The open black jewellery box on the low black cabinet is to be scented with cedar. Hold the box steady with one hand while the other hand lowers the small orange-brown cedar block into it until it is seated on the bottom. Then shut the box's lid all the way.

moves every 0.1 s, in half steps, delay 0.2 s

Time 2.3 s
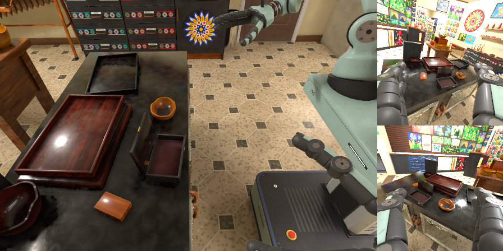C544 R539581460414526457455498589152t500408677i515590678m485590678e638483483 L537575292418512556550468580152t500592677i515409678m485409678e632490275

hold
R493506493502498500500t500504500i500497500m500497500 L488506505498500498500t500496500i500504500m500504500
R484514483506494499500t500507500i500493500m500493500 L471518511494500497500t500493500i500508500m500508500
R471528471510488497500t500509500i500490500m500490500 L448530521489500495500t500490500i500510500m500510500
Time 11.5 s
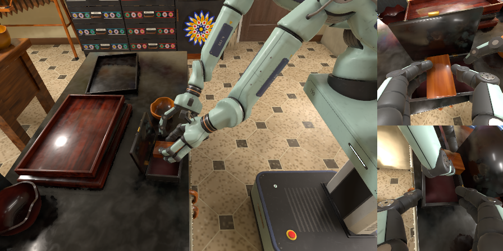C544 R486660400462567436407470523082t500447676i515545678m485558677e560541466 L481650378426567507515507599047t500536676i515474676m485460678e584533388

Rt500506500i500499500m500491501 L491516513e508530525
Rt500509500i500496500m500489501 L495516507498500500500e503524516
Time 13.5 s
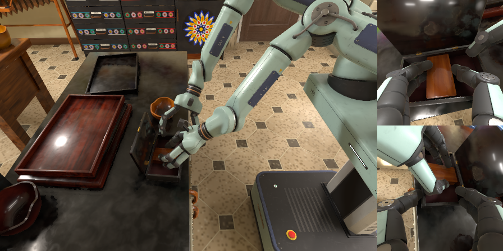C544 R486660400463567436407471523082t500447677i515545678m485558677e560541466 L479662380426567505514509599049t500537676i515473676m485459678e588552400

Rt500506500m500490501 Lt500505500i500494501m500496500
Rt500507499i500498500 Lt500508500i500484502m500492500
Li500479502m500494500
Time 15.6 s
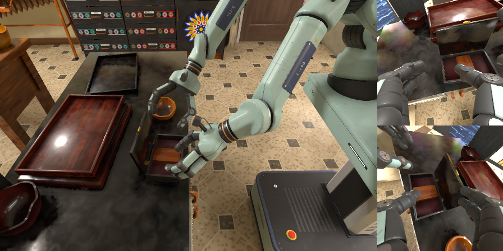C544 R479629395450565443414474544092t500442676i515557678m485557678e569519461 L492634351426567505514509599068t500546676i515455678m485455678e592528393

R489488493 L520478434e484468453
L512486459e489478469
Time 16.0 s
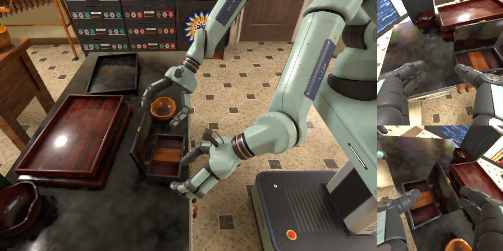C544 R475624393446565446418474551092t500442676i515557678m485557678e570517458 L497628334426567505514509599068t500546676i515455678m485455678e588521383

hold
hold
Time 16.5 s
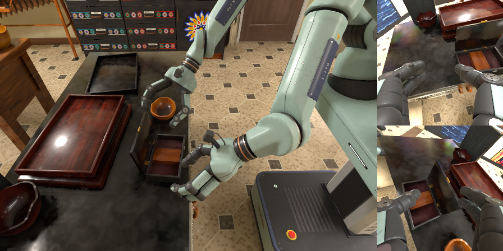C544 R475624393446564446418474551092t500442676i515557678m485557678e570517459 L497628333426567505514509599068t500546676i515455678m485455678e587520381

R426532505t500511500i500489500m500489500 Lt500511500i500489500m500489500
R450548503t500511500i500489500m500489500 Lt500511500i500489500m500489500
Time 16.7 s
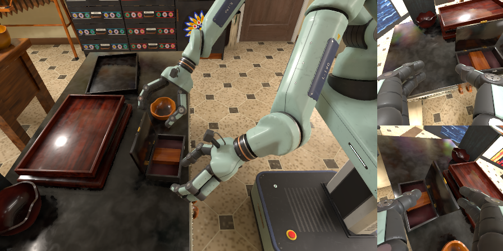C544 R470624394446564446418474551085t500446676i515553678m485553678e568519456 L497628333426567505514509599075t500549676i515452678m485452678e587520381

R482560502500502502500t500501500i500499500m500499500 Lt500511500i500489500m500489500
R512556501500502504500t500504500i500497500m500497500 Lt500511500i500488500m500489500
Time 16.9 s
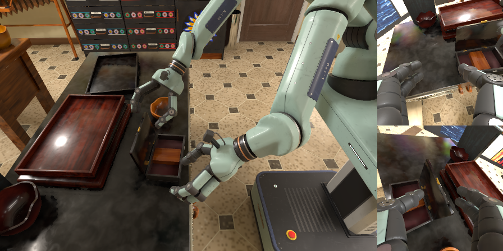C544 R462628394447565445417475550072t500452677i515547678m485547678e564525451 L497628333426567505514509599088t500556676i515446678m485445678e587520381

R532544499502500504500t500501500e497526553 Lt500512500i500488500m500488500
R540524496504500504500t500505500i500495500m500495500e505512550 Lt500513500i500489500m500488500
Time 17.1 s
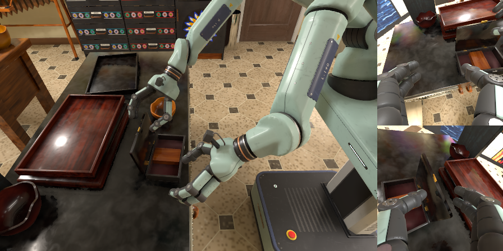C544 R460634394447565446418474551063t500457677i515542678m485542678e561530451 L497628333426567505514509599102t500563676i515439678m485439678e587520381

R542510494504498504500t500504500i500495500m500495500e509496531 Lt500511501i500489500m500489500
R543506492504496504500i500498500m500498500e510478499 Lt500510500i500489500m500489500
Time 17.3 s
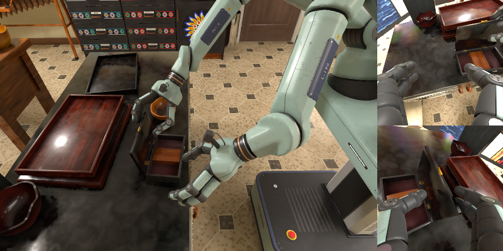C544 R463639394445564446418473551062t500458677i515542678m485542678e561533456 L497628333426567505514509599116t500570676i515431678m485431678e587520381

R549512489507494507500t500507499i500495499m500494499 Lt500507501i500489500m500489500
R551518491511494511500t500512497i500491498m500491498 Lt500509500i500490500m500490500
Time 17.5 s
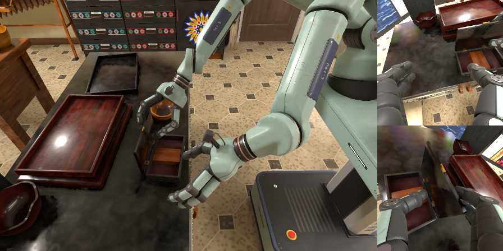C544 R467640393445564447418471550057t500460677i515539678m485539678e562533460 L497628333426567505514509599132t500579677i515424678m485424678e587520381

R550524493515496513500t500512497i500490498m500490498 Lt500505501i500493500m500493500
R546526494515496513500t500495501i500502501m500502501 Lt500505500m500497500
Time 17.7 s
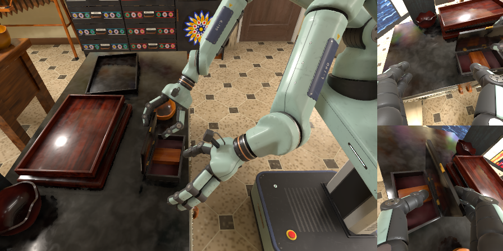C544 R472641392445564447418468548053t500463676i515538678m485538678e562530457 L497628333426567505514509599145t500584677i515416678m485416678e587520381

R541524492515494513500 Lt500503499
R537524492515494511500t500489502
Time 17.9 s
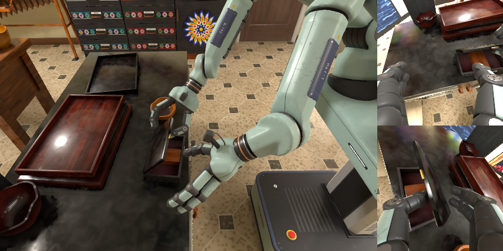C544 R478644392443564449419462544038t500471674i515531676m485531676e563526448 L497628333426567505514509599152t500589677i515410678m485410678e587520381

R533522493513496511500t500494501
R531522493513496509500
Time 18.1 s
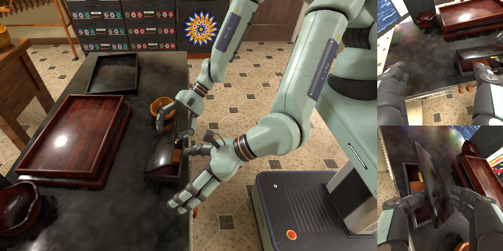C544 R482646391441564452420456540047t500464676i515534678m485534678e564524440 L497628333426567505514509599152t500591677i515409678m485409678e587520381

R532522495511496507500
R530522495509498505500t500501500e501506468
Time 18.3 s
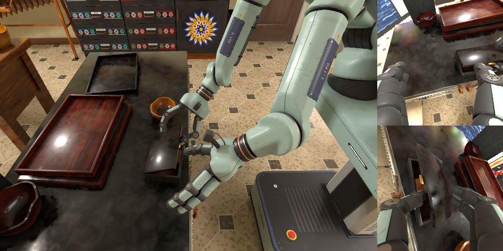C544 R485649390439564454421451537054t500460677i515536678m485536678e564524434 L497628333426567505514509599152t500592676i515409678m485409678e587520381

R528522495t500502500e498510478
R526524496t500503500
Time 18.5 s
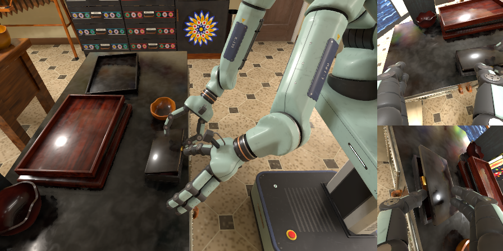C544 R489651390438564455422447533055t500458677i515536678m485536678e564524429 L497628333426567505514509599152t500592676i515409678m485409678e587520381

R518526498t500503500
R510524499
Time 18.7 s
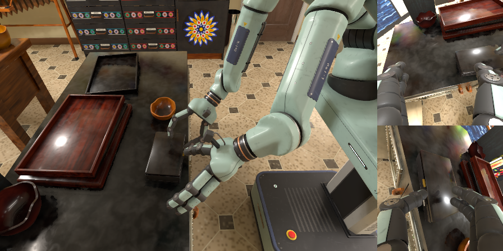C544 R492653389437564457422446532054t500459677i515536678m485536678e564525426 L497628333426567505514509599152t500592676i515409678m485409678e587520381

R504516500
hold
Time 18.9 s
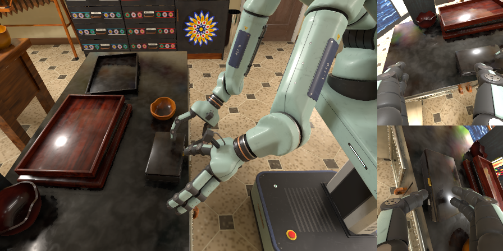C544 R494656389437564457422446532053t500461677i515536678m485536678e564526425 L497628333426567505514509599152t500592676i515409678m485409678e587520381

hold
R500500502
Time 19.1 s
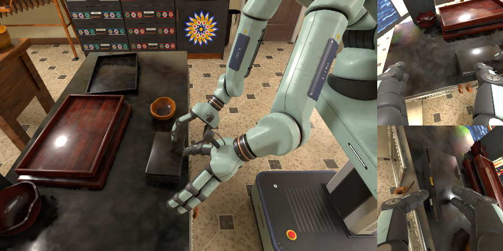C544 R494658389437564457423446532053t500462677i515536678m485538678e563528424 L497628333426567505514509599152t500592676i515409678m485409678e587520381

R506482501t500497499i500504500m500502500
R512460501t500493499i500508500m500507500
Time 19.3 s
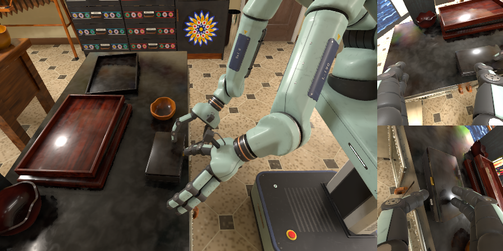C544 R494658389437564457423445532053t500462677i515536678m485538678e563528424 L497628333426567505514509599152t500592676i515409678m485409678e587520381

R522434504t500490500i500510500m500510500
R533422511t500489500i500511500m500511500e541428530
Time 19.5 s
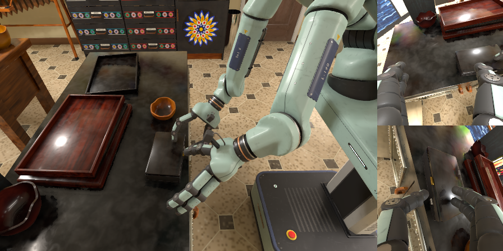C544 R495657389437564457422446532054t500461677i515537678m485538678e564526424 L497628333426567505514509599152t500592676i515409678m485409678e587520381

R542416518t500489500i500511500m500511500
R549416526t500489500i500512500m500511500
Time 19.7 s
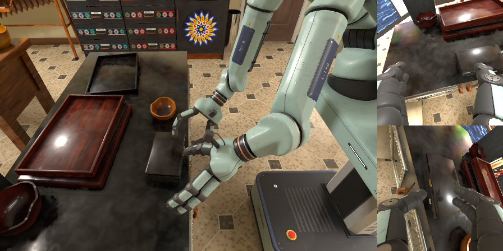C544 R497650390437564457422446532065t500455676i515543678m485543678e567520425 L497628333426567505514509599152t500592676i515409678m485409678e587520381

R551418525t500489500i500512500m500511500
R546426524t500489500i500512500m500511500
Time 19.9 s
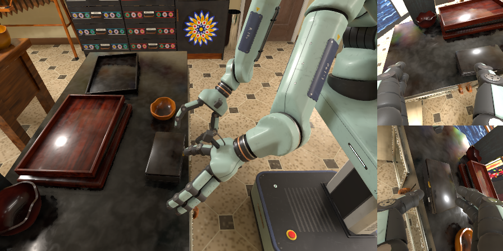C544 R501641391437564457422446532079t500448677i515549678m485550678e572512429 L497628333426567505514509599152t500592676i515409678m485409678e587520381

R538442521t500489500i500511500m500511500
R525458514t500489500i500511500m500512500
